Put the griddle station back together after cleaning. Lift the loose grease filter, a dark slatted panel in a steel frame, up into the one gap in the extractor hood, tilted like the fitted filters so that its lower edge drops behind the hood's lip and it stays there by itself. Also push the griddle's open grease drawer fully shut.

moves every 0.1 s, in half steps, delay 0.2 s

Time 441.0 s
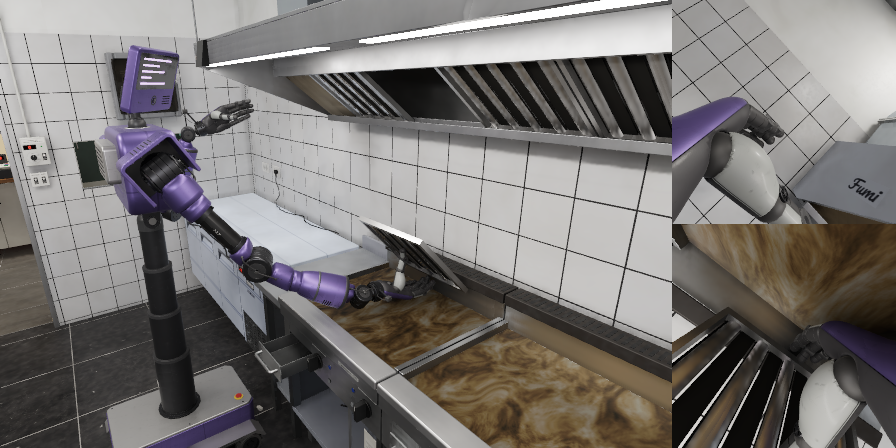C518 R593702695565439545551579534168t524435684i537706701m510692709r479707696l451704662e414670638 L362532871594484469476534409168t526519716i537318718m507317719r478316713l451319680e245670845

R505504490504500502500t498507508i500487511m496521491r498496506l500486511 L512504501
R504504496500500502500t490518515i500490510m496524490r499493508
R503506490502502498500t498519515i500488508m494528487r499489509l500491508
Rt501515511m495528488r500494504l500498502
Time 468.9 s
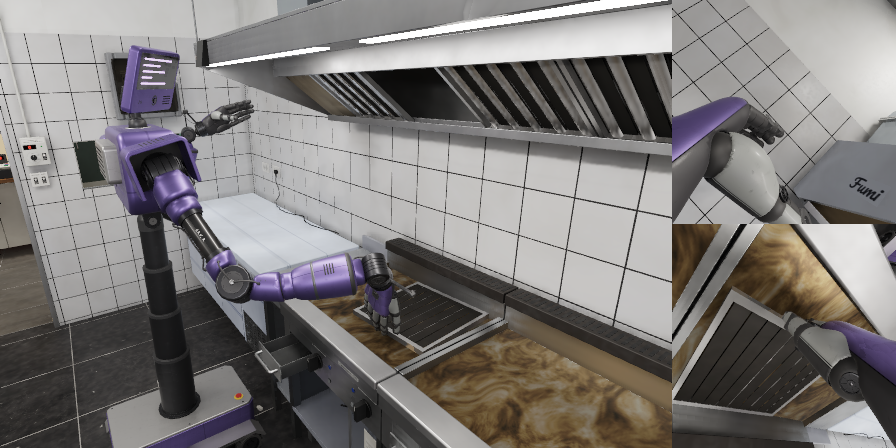C518 R566700620568525569454588513055t597682630i547755666m509771675r469753670l430718645e411655561 L363533872594485470476534409168t526519716i537318718m507317719r478316713l451319680e245671845

R498502524509506491500i500497503m498494507
R499500518i499497503
R499500512i500497503m499494507
R501498508i500497503
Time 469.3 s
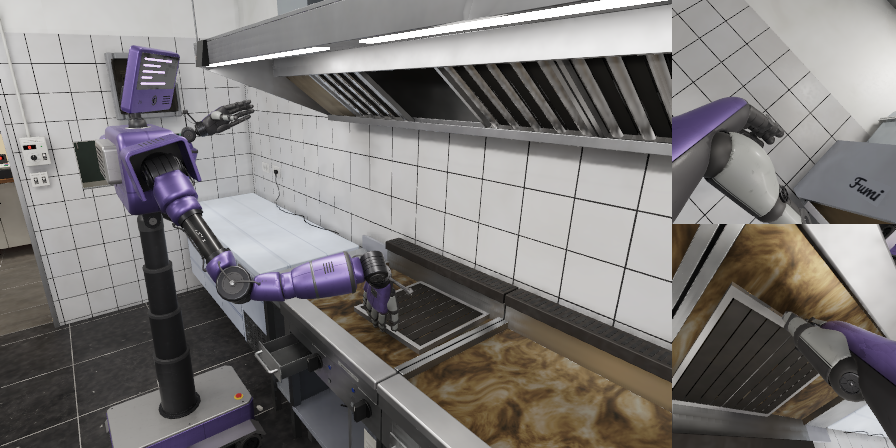C518 R565700625568525569454587515053t597682630i547752668m508770676r469753670l430718645e410657563 L363533872594484469476534409168t526519716i537318718m507317719r478316713l451319680e245671844

Ri500497503
Ri500498503m500494506
Ri501497504
hold
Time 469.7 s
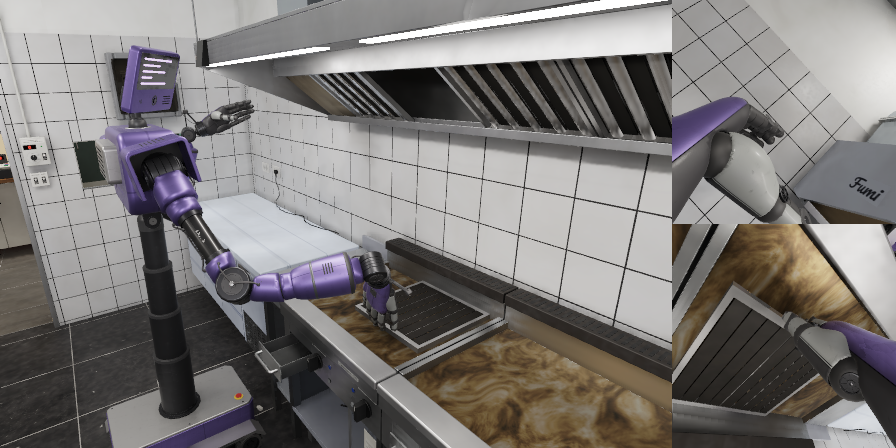C518 R565701626568524569454587516052t597682630i546751669m507769678r469753670l430718645e410657563 L363533872594485469476534409168t526519716i537318718m507317719r478316713l451319680e245671845

Ri501498503m500495506
R504496502m501495506
R506498502505504492500e509514533
R506498502507506487500i502498502m501495506
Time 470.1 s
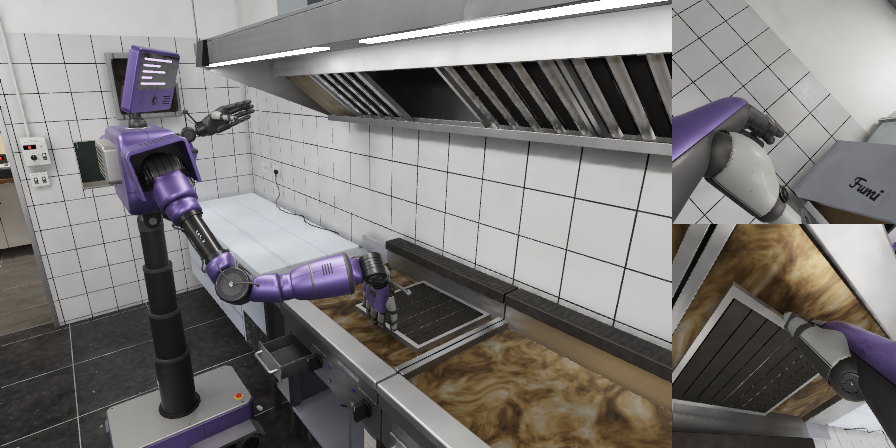C518 R565701626569523569454587516052t597682630i546751669m507768678r469753670l430718645e409658563 L363533872594485469476534409168t526519716i537318718m507317719r478316713l451319680e245671845

R510500503509506483500i502499501
R514504503512508479500
R516508505514510475500i502497503m503494507
R519510507514512471500
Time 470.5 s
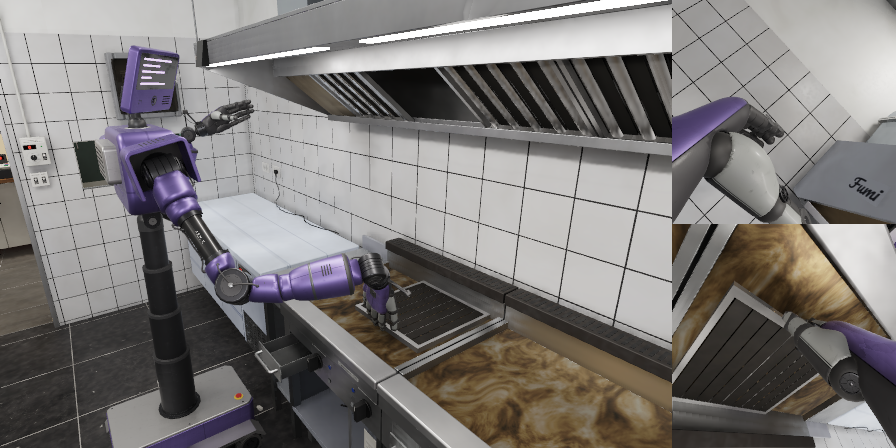C518 R566700625569522569455588518054t597682630i545753667m505770676r469753670l430718645e409659564 L363533872594484469476534409168t526519716i537318718m507317719r478316713l451319680e245671845

R519512511516512469500i504496505m505492509
R521512512515512467500i506495506m506491510
Ri506494506m507490511
Ri508494506m509490512
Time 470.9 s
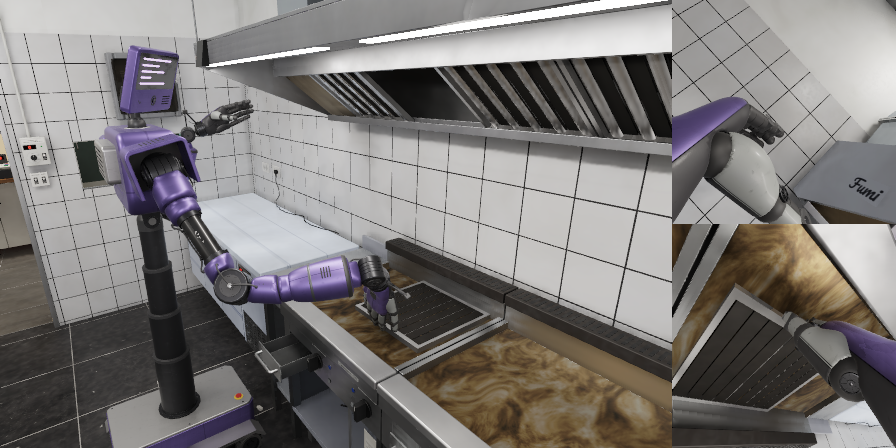C518 R566700624570520568456587520054t597682630i543753667m503771675r469753670l430718645e409659564 L363533872594484469476534409168t526519716i537318718m507317719r478316713l451319680e245671845

Ri508494506m509490512
Ri508494506m510489512
Ri508494506m510490511
R520502518i508494506
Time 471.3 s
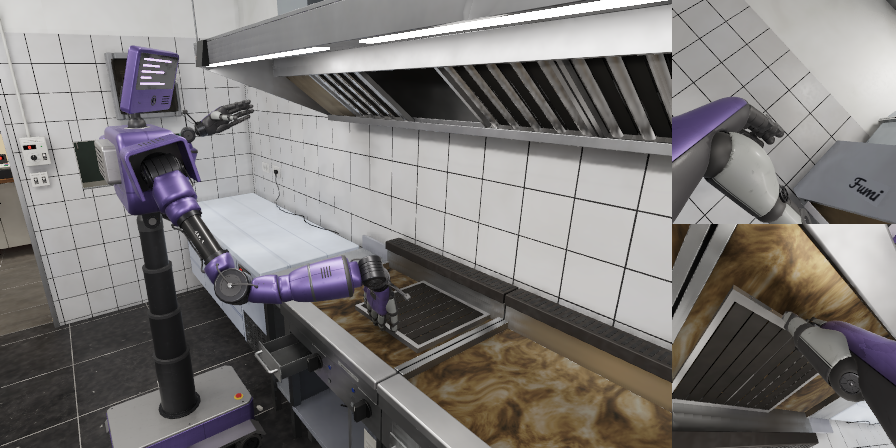C518 R566701624571521567454587520053t597682630i545752668m505770677r469753670l430718645e409659564 L363533872594484469476534409168t526519716i537318718m507317719r478316713l451319680e245671845

R518492519513510461500i508494507m510489511
R516478519515510459500i507493508m509488512
R513462517515508457500
R509444511518508454500i503492510m506486516e453554540
R508428505520508454500i501490512e453556542
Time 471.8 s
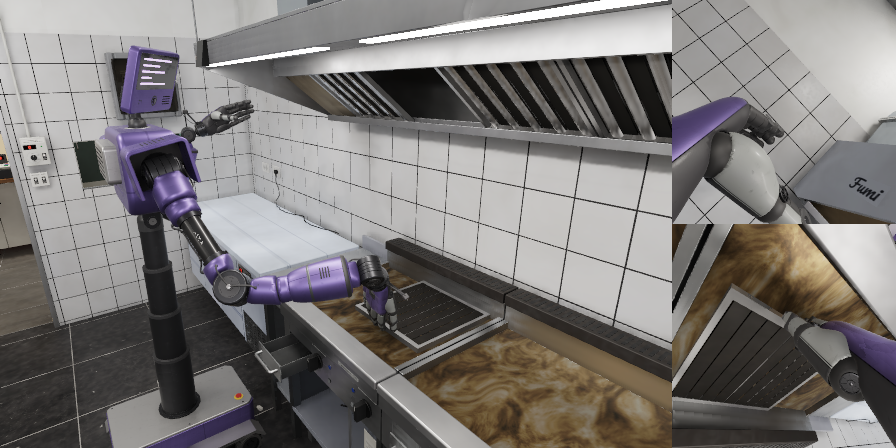C518 R565699625572519567457588521055t597682630i550754666m510772673r469753670l430718645e405661563 L363533871594484469476534409168t526519716i537318718m507317719r478316713l451319680e245671845

R506422500524508452500i499488514m503483519
R502426498526508448500i499489514m502481521
R500430496530508443500i498487515m502480522
R499432492531508441500i498487515m502478523
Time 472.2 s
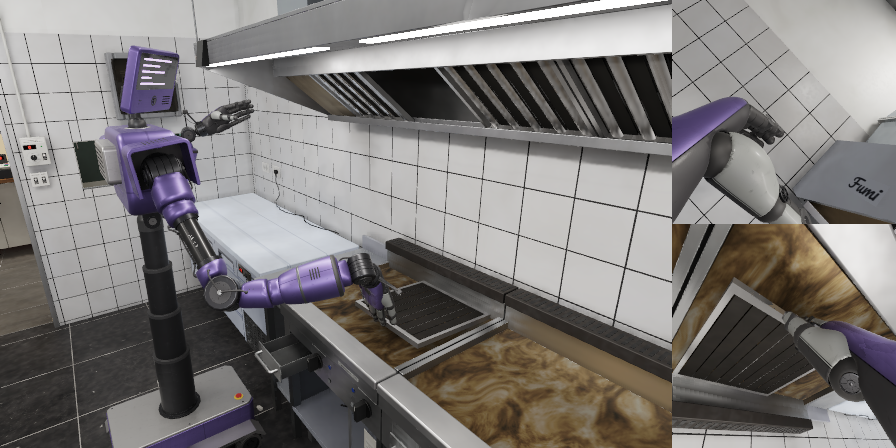C518 R561688623573508568467591525058t597682630i551756663m511775671r469753670l430718645e397665560 L363533872594484469476534409168t526519716i537318718m507317719r478316713l451319680e245671845

R497430492533508441500m503477524
R497430490537510441500i500486516m505476524e450578598
R497434488539512441500i501485516m507477523
R497440484544514442500i503485516m509477523
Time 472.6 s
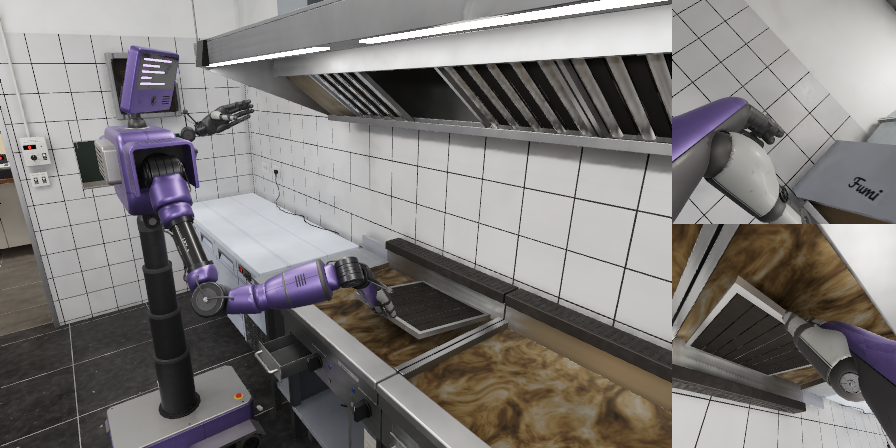C518 R556678621571493570480593530055t597682630i546754666m505772674r469753670l429718645e390668559 L363533871594484469476534409168t526519716i537318718m507317719r478316713l451319680e245671845

R499440482546514446500i505486514
R500442480548514448500i506487512m513481518
R500444478550512448500i507491509m514485514
R496448478548512450500i508493506m515489510
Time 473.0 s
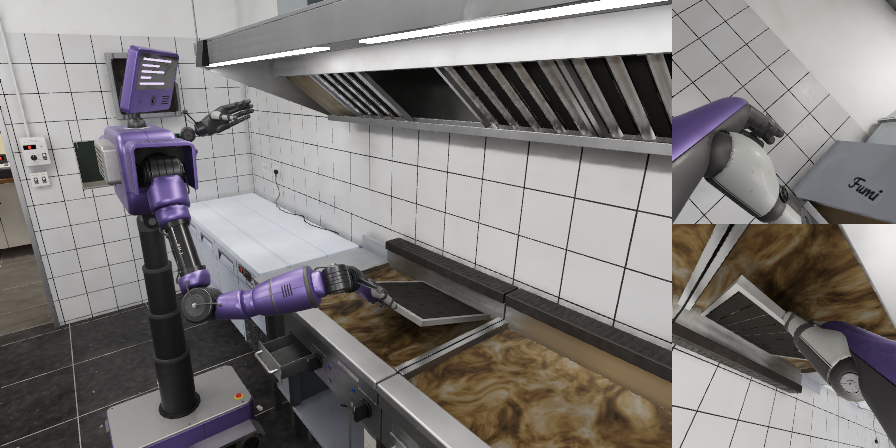C518 R549667618565474571498593536047t597682630i543747674m501763684r469753670l429718645e381673561 L363533871594484469476534409168t526519716i537318718m507317719r478316713l451319680e245671845

R496452476548512450500i507494505m515491508e510558644
R494456478542510448500i505496503m514498502e522550643
R493460483536510447500i503498501m512501500
R493462487532510447500i500504496m509503497
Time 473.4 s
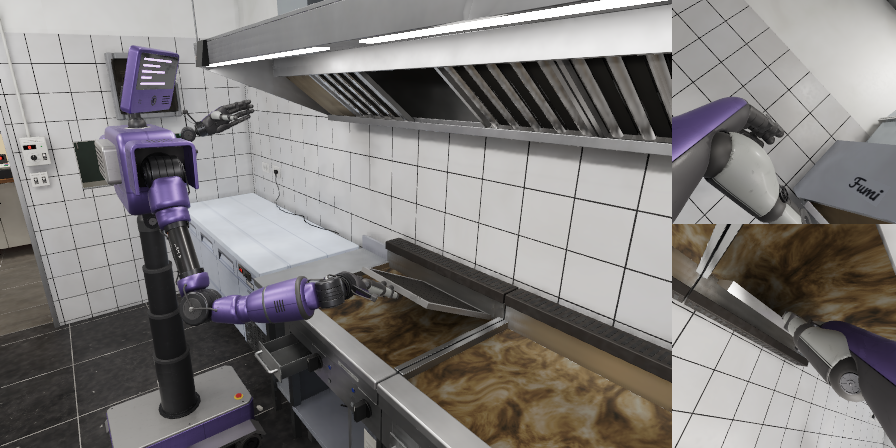C518 R545654613557446563516582556038t597682630i549737683m509754693r469753670l429718645e377681574 L363533872594485469476534409168t526519716i537318718m507317719r478316713l451319680e245671845

R499462492528508452500i499503497m507504496
R508462499525508456500i498505495m505504495
R517464507521508462500i498508493m504504495
R523474514518506470500i498508492m503504495
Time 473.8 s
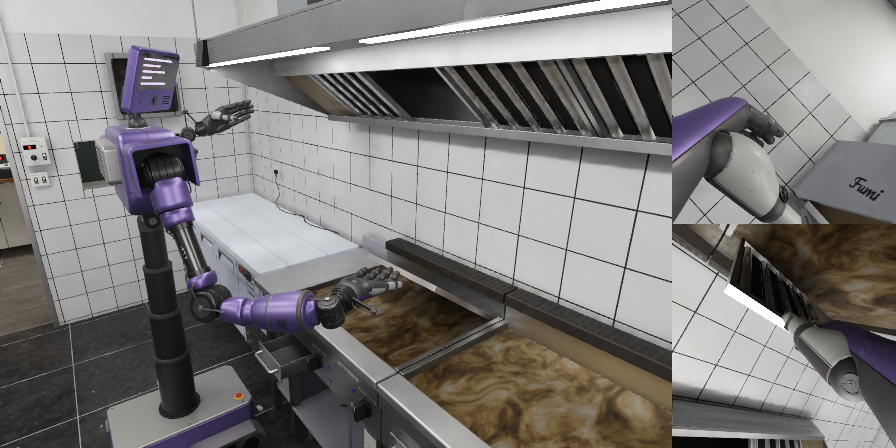C518 R542645610540424551534564569043t597682630i550742678m513759688r469753670l429718645e384684588 L363533872594485469476534409168t526519716i537318718m507317719r478316713l451319680e245671845

R532490520513506481500i498506494m502503497
R536504521507506489500m500504496
R532514522m499505495
R525512516m499504495
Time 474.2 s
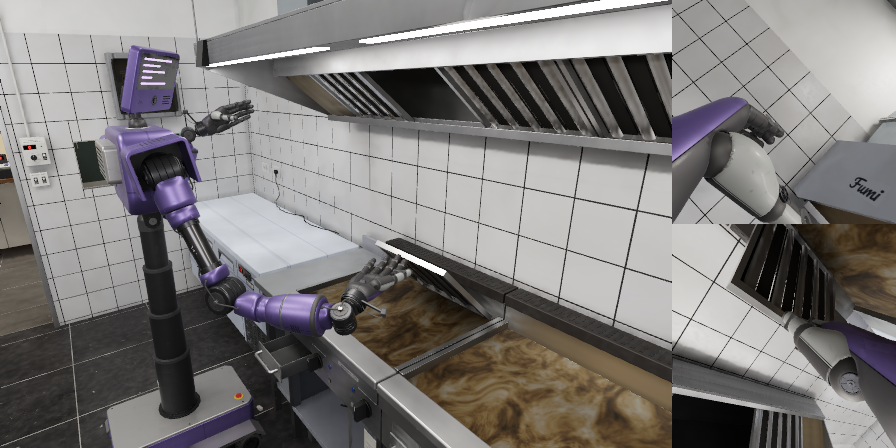C518 R547641613528414543543551574049t597682630i547750670m513763684r469753670l429718645e394681596 L363533872594485470476534409168t526519716i537318718m507317719r478316713l451319680e245671845

R517508511502504500500m499504496
R511504507m499502498
hold
Rm499499501
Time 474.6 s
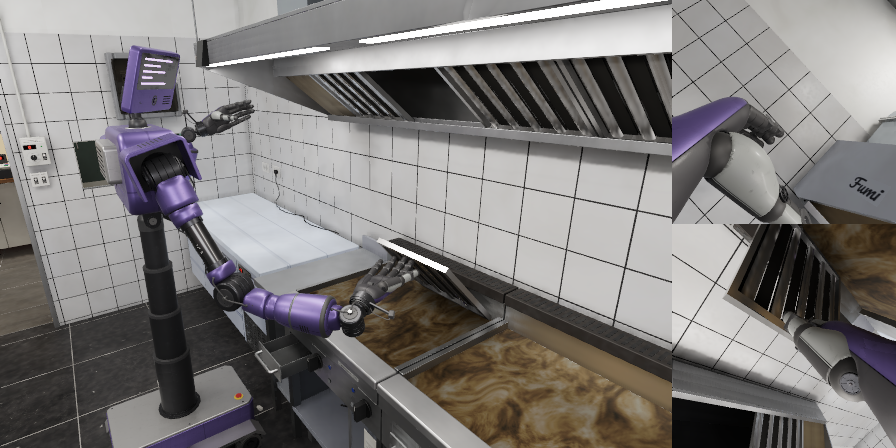C518 R552644616527414542544550574052t597682630i547751669m510769677r469753670l429718645e398679597 L364533872594485469476534409168t526519716i537318718m507317719r478316713l451319680e245671845

hold
Rm500499501
R498498500
R502502506502504498500i501500501m500498502
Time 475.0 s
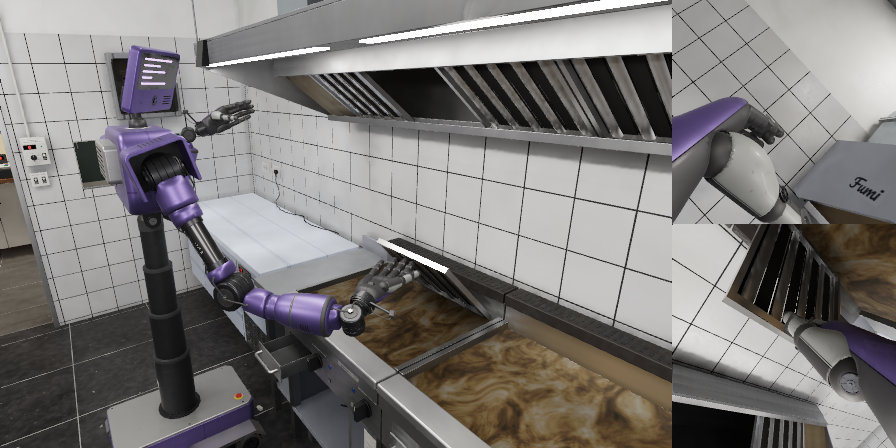C518 R553645616528414543544551574053t597682630i546751669m508770677r469753670l429718645e398679597 L364533872594485469476534409168t526519716i537318718m507317719r478316713l451319680e245671845

R505508512500508500500e515498533
R512520521498516502500
R517530531496522506500i502500499
R523540540495524508500i502501498m502499502
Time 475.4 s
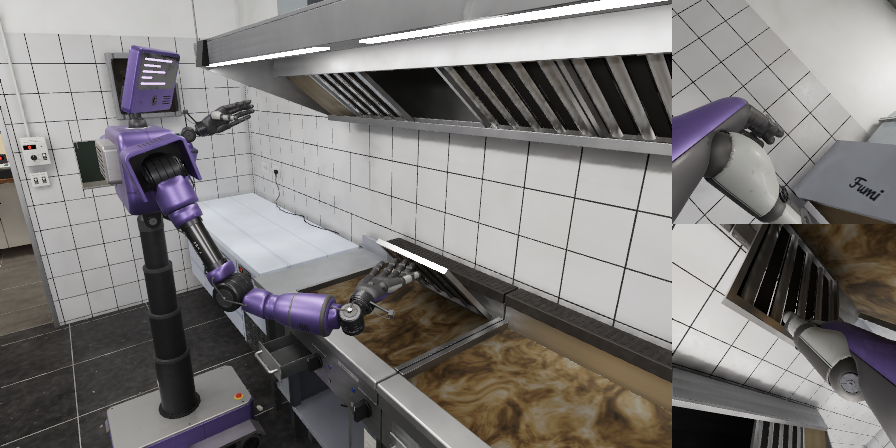C518 R554646618531416544545553572052t597682630i546752669m507769678r469753670l430718645e397680598 L364533871594485469476534409168t526519716i537318718m507317719r478316713l451319680e245671845

R530546544495526508500i501500499
R534548547495524508500i499499501
R536548551495522506500
R538544551495520506500e520496569
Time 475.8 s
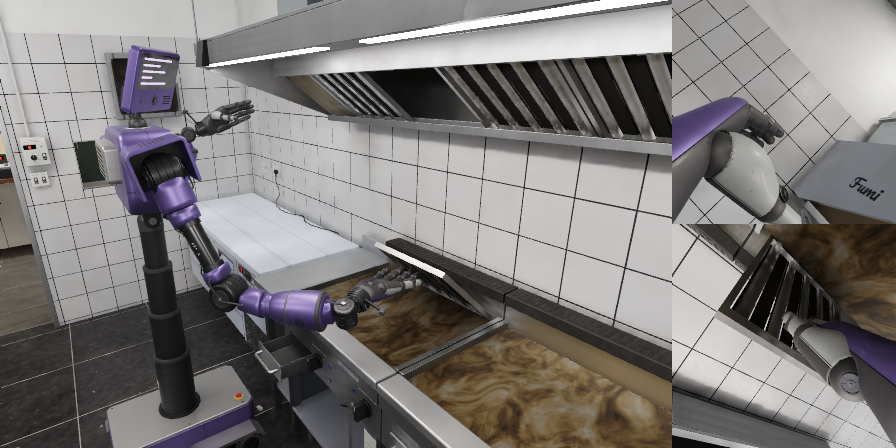C518 R560656625543422545551562560054t597682630i548752668m506771676r469753670l430718645e390685606 L363533872594485469476534409168t526519716i537318718m507317719r478316713l451319680e245671845

R540544551496520506500m503496504
R542542549496518506500m503496505
R544542549498514504500m502494506
R546542544500512502500m502493508
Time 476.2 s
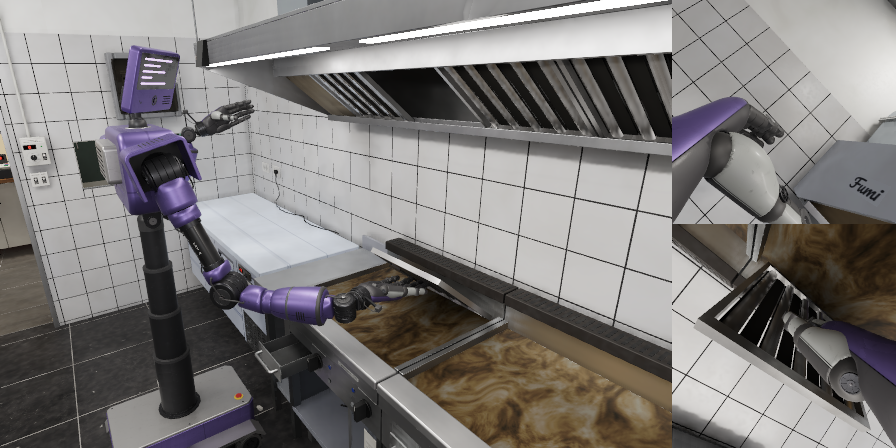C518 R569668636554429545554570547054t597682630i547751669m507771675r469753670l429718645e388686615 L364533872594485470476534409168t526519716i537318718m507317719r478316713l451319680e245671845

R548542542502510502500m501492509
R545536538504508500500i500499502m501492509
R541526535i500498503m500492510
R528506524509504491500m499491510r500498502
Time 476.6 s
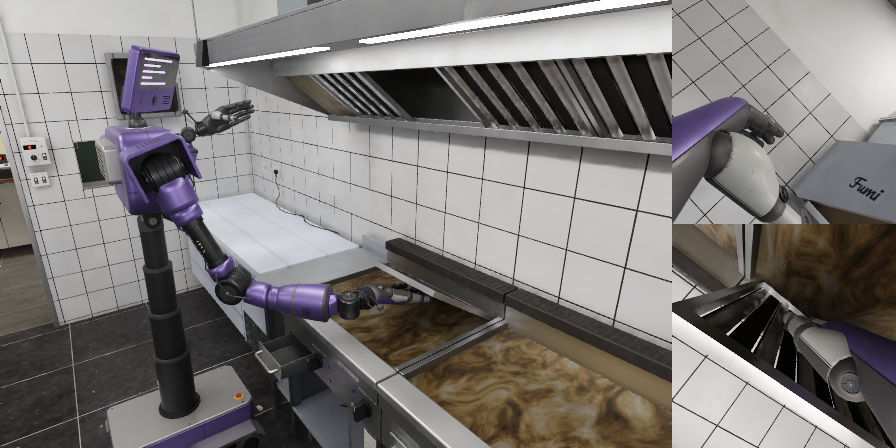C518 R580682646563436544552577537054t597682630i547752667m509771675r469755669l429718645e394684622 L364533872594485470476534409168t526519716i537318718m507317719r478316713l451319680e245671845

R515486513513504487500t499501500m499491511r500497503
R500466502515504483500m499490511r500497504
R489454493516502479500t500500501i500496505e546470548
R485448485520500478500m499488513r500496505e546472544
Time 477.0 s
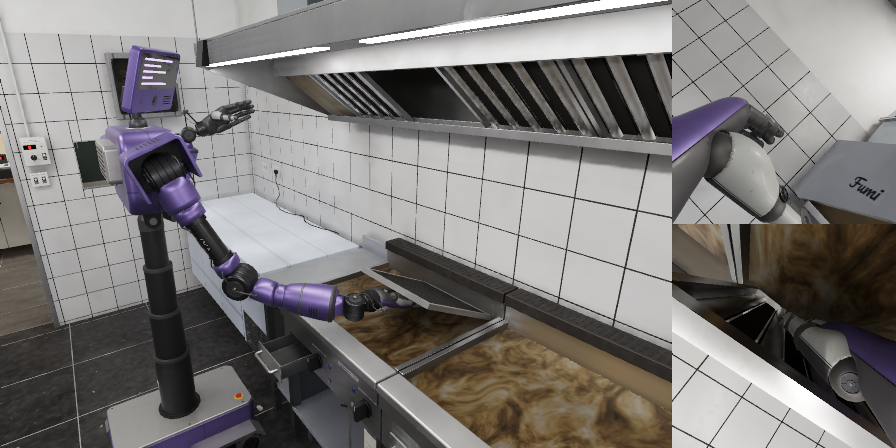C518 R584687650565437543552578536054t597682630i547753667m509771675r469755668l429718645e397682624 L364533871594485470476534409168t526519716i537318718m507317719r478316713l451319680e245671845

R482446481520500478500i500495506m499488513r500496505
R478446482518500480500
R478448482m499490511
R481452484509500483500i500496504r500499500
